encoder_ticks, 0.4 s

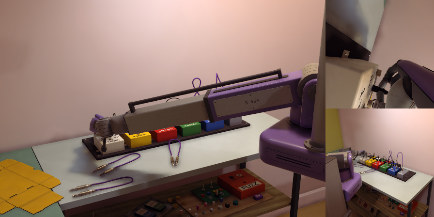R joints -25 74 292 -78 -57 28, 877 180 76, 25 -86 -45, 97 24 8, 0, tips 15 37 104, 19 56 103, 7 33 70, -8 28 65, -17 31 57. Torso joints 704. Base. Camera -450 1340 797, 61 -71 -34, -76 -65 -2
1760,2889,292,1156,1399,2372,0,15,37,104,19,56,103,7,33,70,-8,28,65,-17,31,57,704,0,0,2048

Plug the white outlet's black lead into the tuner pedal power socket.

1762,2892,289,1159,1398,2364,0,16,37,104,19,57,103,7,33,70,-8,28,65,-16,31,58,703,0,0,2048
